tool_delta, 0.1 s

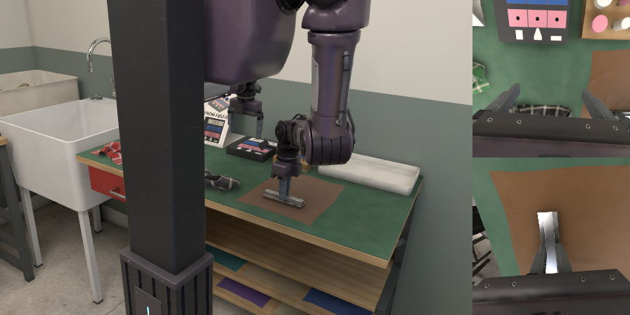R 162 557 1059, 0 100 1, 55 0 84, 16. L 41 443 1319, 0 100 0, 81 0 -58, 110. Base. Camera 1404, 1 38 92, 100 -2 0

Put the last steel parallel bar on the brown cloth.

R500500500500500500516 B500500500
